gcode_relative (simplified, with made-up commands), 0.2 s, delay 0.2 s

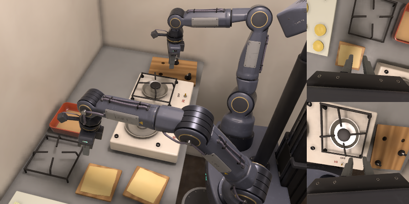R 379 -342 188, 3 1 -100, 17 -99 0, 26. L 621 159 154, 17 1 -99, 7 -100 0, 26. Base. Camera 331 791 1008, 8 -72 -68, -99 -14 3

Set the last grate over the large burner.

T2 G91 G1 X38.6 Y-17.5 Z-21.9 A0.7 B-4.5 C1.7 S25.9
